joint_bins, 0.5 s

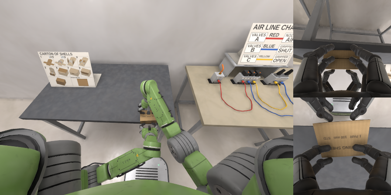R joints -28 -17 82 42 127 140 62, 442 3 56, -3 0 -100, -5 100 0, 48, tips 18 -32 130, 18 32 130, -18 32 130, -18 -32 131. L joints -66 -33 31 112 -2 -114 10, 343 -2 24, 67 6 -74, -9 100 0, 40, tips 18 28 147, 18 -28 146, -18 -28 147, -18 28 146. Torso joints 713. Base. Head 2 54. Camera 102 3 701, 59 2 -81, 4 -100 0

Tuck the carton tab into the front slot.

128 126 128 131 128 127 129 102 129 128 128 128 128 128 128 128 128 128 128 128 132 122 140 120 126 134 123 81 128 128 128 128 128 128 128 128 128 128 128 128 128 128 128 128 128 128
